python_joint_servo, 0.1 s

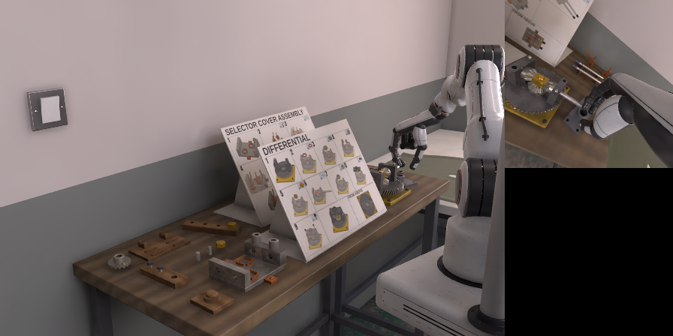R joints 51 48 64 22 68 -101, 617 -479 937, 1 3 -100, 98 21 1, 22, tips 21 45 177, 34 88 178, 9 88 178, -14 57 94, -30 56 85. Torso joints 516. Base. Camera -458 970 1457, 77 -57 -29, -60 -80 -2
arm.servo_j([0.894, 0.837, 1.116, 0.392, 1.180, -1.756])
arm.gripper.move(0.022)
arm.move_thumb(0.021, 0.045, 0.177)
arm.move_index(0.034, 0.088, 0.178)
arm.move_middle(0.009, 0.088, 0.178)
arm.move_ring(-0.014, 0.057, 0.094)
arm.move_little(-0.030, 0.056, 0.085)
torso.move(0.516)
base.move(0.000, 0.000, 0.000)

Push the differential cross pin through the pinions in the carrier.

arm.servo_j([0.890, 0.823, 1.142, 0.399, 1.170, -1.758])
arm.gripper.move(0.023)
arm.move_thumb(0.021, 0.044, 0.177)
arm.move_index(0.034, 0.087, 0.178)
arm.move_little(-0.030, 0.056, 0.084)
